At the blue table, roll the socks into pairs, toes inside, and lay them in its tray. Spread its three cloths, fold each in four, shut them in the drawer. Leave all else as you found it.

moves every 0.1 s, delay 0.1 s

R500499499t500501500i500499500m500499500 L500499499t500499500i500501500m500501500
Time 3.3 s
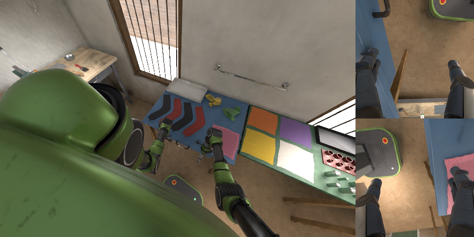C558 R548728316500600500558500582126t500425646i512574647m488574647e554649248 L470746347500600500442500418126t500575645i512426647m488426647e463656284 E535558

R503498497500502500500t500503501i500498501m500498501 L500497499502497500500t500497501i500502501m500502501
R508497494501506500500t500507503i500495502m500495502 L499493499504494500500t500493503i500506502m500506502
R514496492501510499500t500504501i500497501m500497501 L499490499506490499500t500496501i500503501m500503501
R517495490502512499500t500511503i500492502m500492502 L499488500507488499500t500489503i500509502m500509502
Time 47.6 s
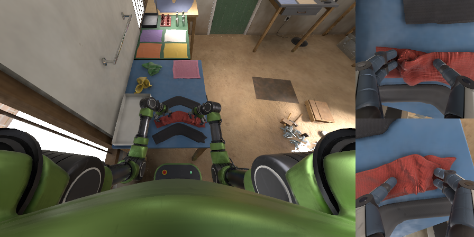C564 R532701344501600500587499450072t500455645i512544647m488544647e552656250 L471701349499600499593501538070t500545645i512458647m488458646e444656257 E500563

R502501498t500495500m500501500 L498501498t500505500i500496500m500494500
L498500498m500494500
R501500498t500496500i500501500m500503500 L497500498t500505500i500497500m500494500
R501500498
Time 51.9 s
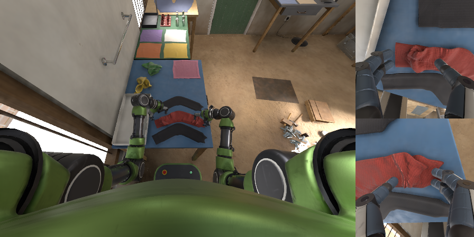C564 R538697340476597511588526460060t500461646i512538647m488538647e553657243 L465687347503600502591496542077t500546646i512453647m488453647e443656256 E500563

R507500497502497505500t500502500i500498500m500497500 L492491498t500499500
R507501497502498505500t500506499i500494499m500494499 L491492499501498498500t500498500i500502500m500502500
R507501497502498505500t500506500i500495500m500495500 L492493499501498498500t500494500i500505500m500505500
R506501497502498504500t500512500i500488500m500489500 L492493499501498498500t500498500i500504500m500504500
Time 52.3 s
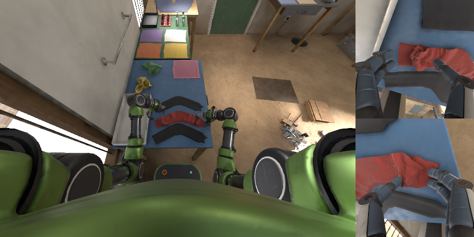C564 R541698340470594513587533464046t500468645i512531646m488531646e553657243 L462685347506600503589493545072t500544646i512455647m488455647e443656255 E500563

R506501497501498503500t500503500i500498500m500497500 L492493499501498499500t500496500i500503500m500503500
R505500498501498503500t500501500i500499500m500498500 L494495499501498499500t500501500
R503500498t500501500i500499500m500499500 L496497499
Rt500507498i500494499m500494499
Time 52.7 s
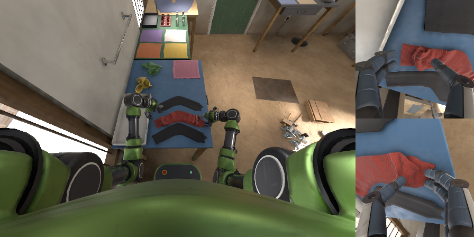C564 R543698339465593513587537467035t500474646i512526646m488525647e553657243 L460683347508600504588491547065t500541646i512459647m488459647e442656255 E500563

Rt500504500i500495500m500495500
Rt500501500i500499500m500499500
Rt500505499i500497499m500496499
Rt500501500i500499500m500499500
R500500500500500499500t500505498i500496499m500495499
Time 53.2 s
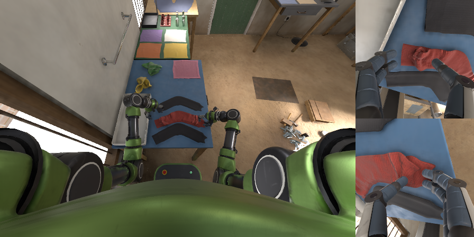C564 R543698339465593513587538467026t500479645i512522646m488521646e553657243 L459683347508600504588491547066t500542646i512459647m488459647e442656254 E500563

R499501500498500495500t500498501i500500501m500501501
R498502500497500491500
R498503500496500488500i500501501
R498504500495500487500m500501500
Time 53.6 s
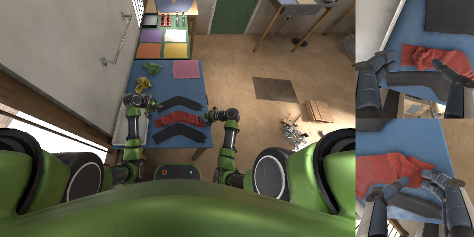C564 R543699339470595512588533466023t500480645i512521646m488520647e553657243 L459683347508600504588491547066t500542646i512459647m488459647e442656254 E500563

R498505500494500486500
R497504500495500486500
R497504500495500487500
R498503500496500489500
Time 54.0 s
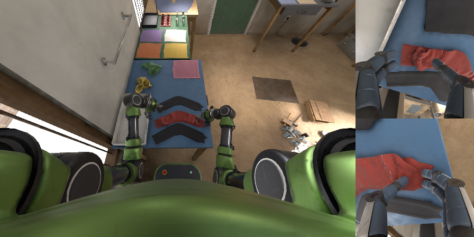C564 R542700339485599505592516465024t500479645i512520647m488520646e553657245 L460683347508600504588491547066t500542646i512459647m488459647e442656254 E500563

hold
hold
Rt500499500
hold
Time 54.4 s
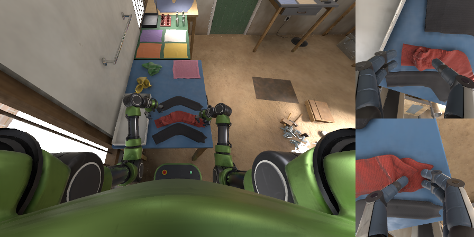C563 R544696346495600502593505464024t500479645i512520646m488520646e555652254 L462678354508600504588491547066t500542646i512459647m488459647e444651262 E500563

Rm500501500
Rt500501500i500499500m500500501
R499501500t500504499i500497499m500497499
R498501500t500507498i500495499m500495499
R497501500t500508497i500494498m500494498
R497501500i500495499m500495499
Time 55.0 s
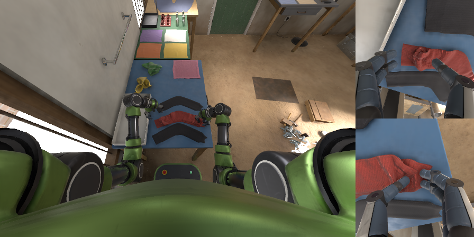C564 R542701340495600502593505465017t500483644i512517646m488517646e553657247 L460683347508600504588491547066t500542646i512459647m488459647e442656254 E500563

R497500500t500505499i500496499m500496499
R497500500
R497499500i500498500m500498500
R497499500t500502500i500498500m500498500
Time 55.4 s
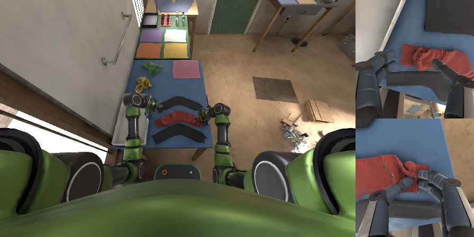C564 R540701340495600502593505465007t500488643i512513645m488513645e553657247 L460683347508600504588491547066t500542646i512459647m488459647e442656254 E500563

R497499501t500502500i500497500m500498500
Rt500502500m500497500
R497500501t500502500
Rt500502500i500498500m500497500
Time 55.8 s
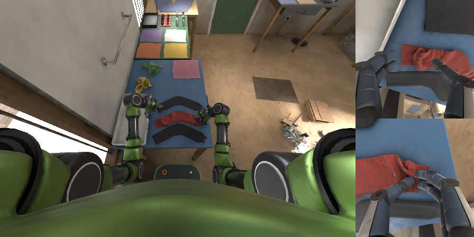C564 R540701340495600502593505464003t500491642i512510645m488510645e553657247 L459683347508600504588491547066t500542646i512459647m488459647e442656254 E500563

Rt500502500i500497500
Rt500502500
Ri500497499m500497499
Rt500503499i500497499
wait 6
R498495500499500497500
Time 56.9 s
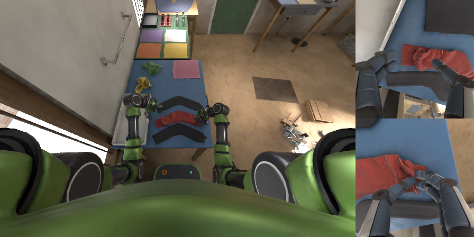C564 R539701340495600502593505465000t500493643i512508645m488508645e553657248 L460683347508600504588491547066t500542646i512459647m488459647e442656254 E500563

R496490500498500493500
R494486501497500490500
R493485502496500488500m500498500
R492486502495500487500
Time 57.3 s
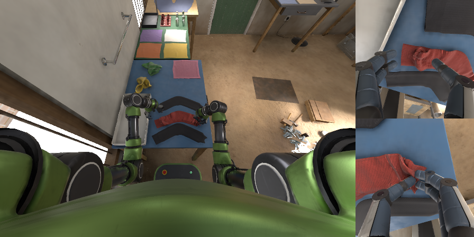C564 R538698341503600499593497465000t500493643i512508645m488507644e553657249 L459683347508600504588491547066t500542646i512459647m488459647e442656254 E500563

R491487503495500487500
R490489503494500486500i500497499
R489491503494500486500m500498499
R488492503495500486500
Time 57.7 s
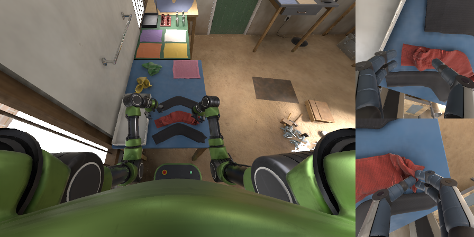C564 R535694342520598493591479465000t500493643i512508645m488507645e551656255 L460683347508600504588491547066t500542646i512459647m488459647e442656254 E500563

R488493504496500487500
R489495504496500489500
R491497503496501491500
R494498502497500494500
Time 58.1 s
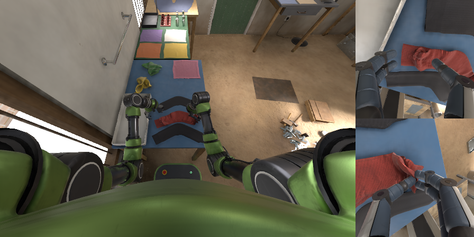C564 R532692343534593487587464467000t500493643i512508645m488507645e548655262 L460683347508600504588491547066t500542646i512459647m488459647e442656254 E500563

R497499500499500497500
hold
hold
hold
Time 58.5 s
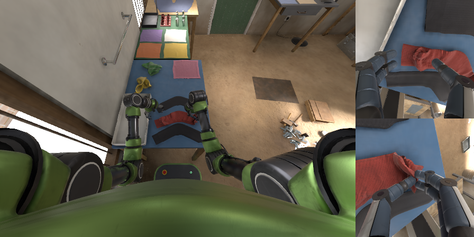C564 R531692344538591486585459468000t500493643i512508645m488507645e547654265 L460683347508600504588491547066t500542646i512459647m488459647e442656254 E500563

R498500500499500498500
R495501501498500496500
R492502502498500493500
R491503503497500492500
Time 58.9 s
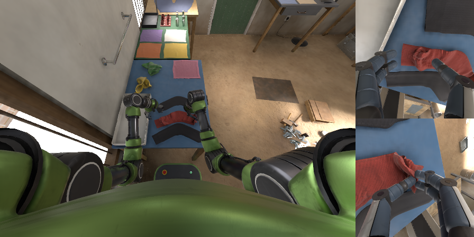C564 R530692344541590484584457468000t500493643i512508645m488507645e546654266 L460683347508600504588491547066t500542646i512459647m488459647e442656254 E500563

R491504503497500491500
R490505503497500491500
R490506503497500491500
R490507503497500491500
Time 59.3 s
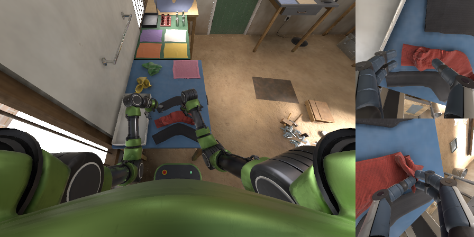C564 R527694345550584481579446470000t500493642i512508645m488507645e543652270 L460683347508600504588491547066t500542646i512459647m488459647e442656254 E500563

R491509503497500491500
R492510503497500492500
R493510502497500493500
R494509501498500494500
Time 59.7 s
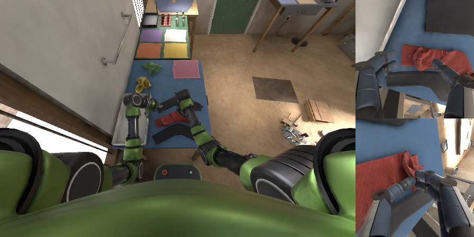C564 R524697346559578478573437472000t500493642i512508645m488507645e539650275 L460683347508600504588491547066t500542646i512459647m488459647e442656254 E500563

R496507500499500496500
hold
hold
R501499499500500500500
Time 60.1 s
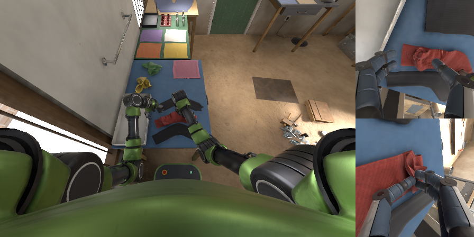C564 R522699347562574476569433473000t500493642i512508645m488507645e537649277 L460683347508600504588491547066t500542646i512459647m488459647e442656254 E500563

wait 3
R500500499501500503500
R499500500503500507500
R499499500504500510500
R499498500505500512500
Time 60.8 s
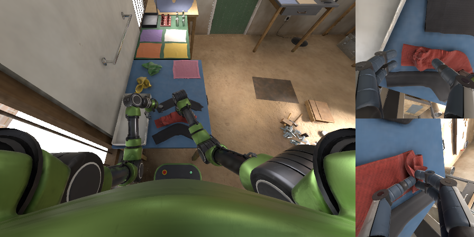C564 R522699347560577477571436473000t500493642i512508645m488507645e538649276 L460683347508600504588491547066t500542646i512459647m488459647e442656254 E500563

R499498500505500513500t500501501i500499500m500499500
R499499500505500514500t500496502i500502501m500503501
R499498500506500515500t500493503i500505502m500506502
R499498500506500516500t500491502i500507501m500508501
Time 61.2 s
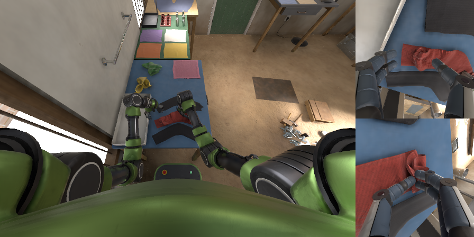C564 R521699347548586482580449469000t500492644i512508645m488507645e541651272 L460683347508600504588491547066t500542646i512459647m488459647e442656254 E500563

R498498500506500516500i500506501m500506501
R498498500506500516500t500496500i500505500m500505500
R498498500506500516500t500495500i500505500m500505500
R497498500507500517500
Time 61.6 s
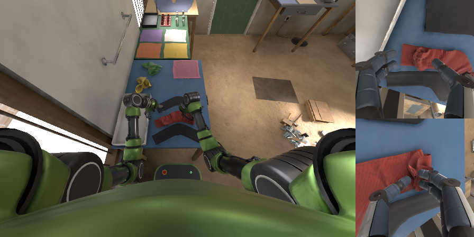C564 R520699348530595488588468466014t500484645i512515647m488515646e545653267 L460683347508600504588491547066t500542646i512459647m488459647e442656254 E500563

R498497500507500517500t500494500i500505500m500506500
R499496500506500516500i500504500
R502494499506500515500t500496500i500504500m500504500
R504491498506500515500t500497500i500503500m500503500
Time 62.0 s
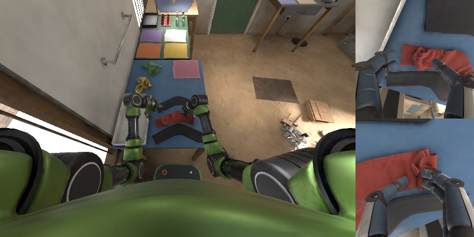C564 R519698348511599496593489465025t500478645i512520646m488520646e549655261 L460683347508600504588491547066t500542646i512459647m488459647e442656254 E500563

R506488497506500514500
R507486496505500513500t500498500i500502500m500502500
R507486496504500512500i500502500
R507486497504500510500
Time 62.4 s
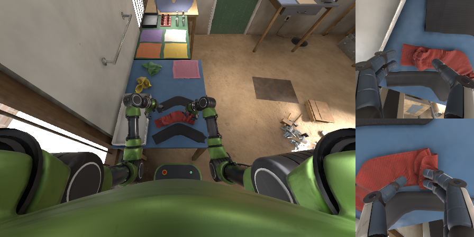C564 R520694348493600503593507464031t500475645i512523646m488523646e551656256 L460683347508600504588491547066t500542646i512459647m488459647e442656254 E500563

R505491497502500507500
hold
hold
R500499499
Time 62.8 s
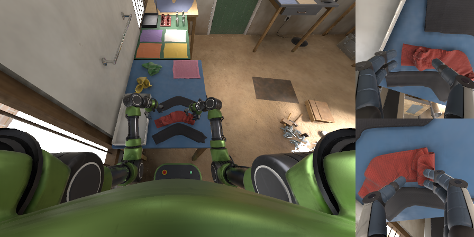C564 R521691347484598506592517465033t500474646i512525647m488524646e552656253 L460683347508600504588491547066t500542646i512459647m488459647e442656254 E500563

hold
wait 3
R505500498501499502500t500501500i500499500
R510500496502499504500
R514501495503498506500t500504499i500497500m500497500
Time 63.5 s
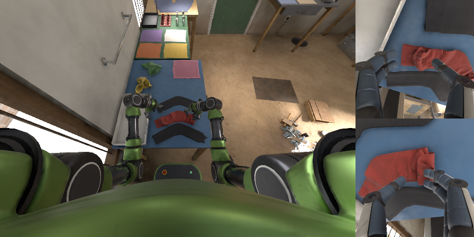C564 R522691347483598506592518465033t500474646i512525647m488524646e552656253 L460683347508600504588491547066t500542646i512459647m488459647e442656254 E500563

R516503494503498507500t500501500i500499500m500501500
R515504494503498507500t500503499i500498499m500498499
R513505495503498508500t500499500i500499500m500500501
R510507496503498508500t500500501m500499500
